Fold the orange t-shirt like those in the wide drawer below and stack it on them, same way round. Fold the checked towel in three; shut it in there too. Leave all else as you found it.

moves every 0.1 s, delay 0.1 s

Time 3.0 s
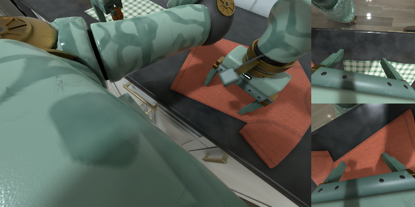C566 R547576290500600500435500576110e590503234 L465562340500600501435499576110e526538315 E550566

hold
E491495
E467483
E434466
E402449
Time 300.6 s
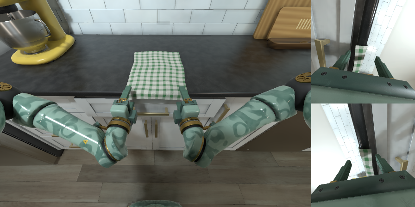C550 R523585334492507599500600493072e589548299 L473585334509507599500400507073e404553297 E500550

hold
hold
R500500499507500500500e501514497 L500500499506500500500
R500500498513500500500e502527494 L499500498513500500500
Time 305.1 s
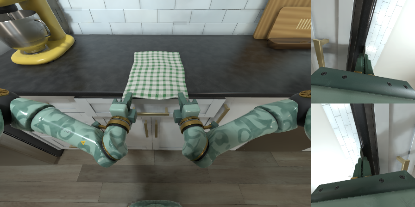C550 R523583333491511599500599489002e595557294 L473583333509510599500401510002e401556294 E500550

R500491494488500500500 L500491494487500500500
R500492494487500500500 L500491494488500500500
R500491494487500500500e503487501 L500491494488500500500e497486501
R500491494488500500500e502486502 L500491494487500500500
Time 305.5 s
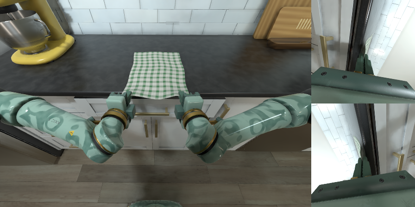C550 R523579330491529595500596471002e597553294 L473579330509529595500404529002e399551294 E500550

R500491494487501500500e502487502 L500491494487500500500
R501491494487501500500e502486501 L500491493487500500500
R500491493487500500500e502484501 L501490493487500500500
R500491493487500500500e502481502 L500491493487500500500
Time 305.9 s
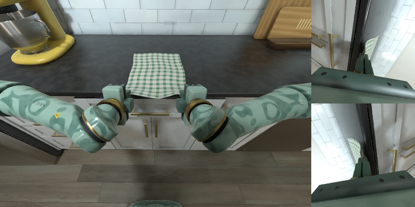C550 R523576327491547588500588453002e598546295 L473576328509547588500412547002e398543295 E500550

R500489494486500500500e502479501 L500490493486500500500
R500487493485500500500 L500487493485500500500
R500487492484500500500 L500486492484500500500
R500488492484500500500 L500487491484500500500
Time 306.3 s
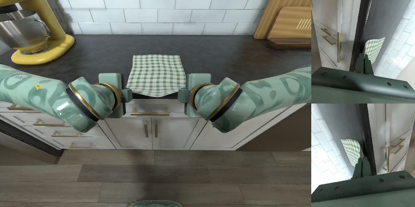C550 R523571324491566575500575434002e599537295 L473570324509566575500425566002e397533294 E500550

R500487492484500500500 L500487492484500500500
R500486491484500500500 L500486492484500500500
R500486491484500500500 L500486491484500500500
R501487492484500500500 L500486491484500500500
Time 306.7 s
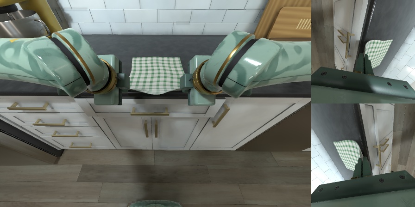C550 R523565321491582557500557418002e600527294 L473564321509582557500443582002e396525293 E500550

R500488493485500500500 L500488492485500500500
R500489494487500500500 L500490494487500500500
R500490494488500500500 L500491494488500500500
R500491494488500500500 L500490494488500500500
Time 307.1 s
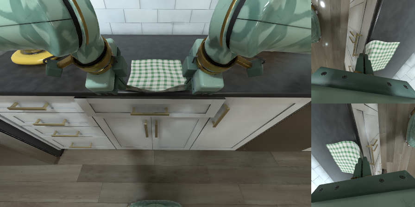C550 R523560318491592539500539408002e599522293 L473560318509592539500461592002e397519292 E500550

R500491494488500500500 L500490495488500500500
R500491495489500500500 L500491495489500500500
R500494497493500500500 L500494496493500500500
hold
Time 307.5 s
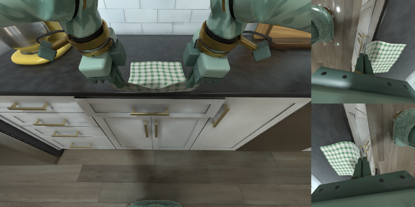C550 R523556316491597524500525403002e598518292 L473556316509597524500476597002e398516291 E500550

hold
R500500499
hold
R500500501499500499500 L500499501499500500500
R501500506496500499500 L500500506496500500500
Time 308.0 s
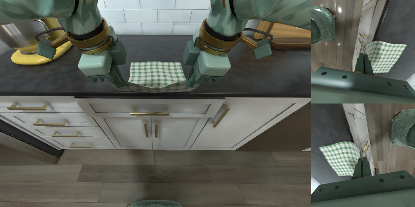C550 R523556316491597524500524403002e598518293 L473556316509597524500476597002e398516292 E500550

R501500511494500500500 L499500511494500500500
R501500513493500500500 L499500514494500500500
R501500513493500500500 L500500513494500500500
R500499512494501500500 L499499512493500500500
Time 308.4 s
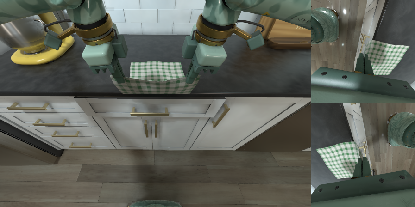C550 R523556322491599514500514401002e596519294 L473556322509599514500486599002e400517293 E500550

R501500512494501500500 L499499513493500500500
R501500513494500500500 L499500513494500500500
R501501513494500500500 L500501512494500500500
R501503512495500500500 L500503512495500500500
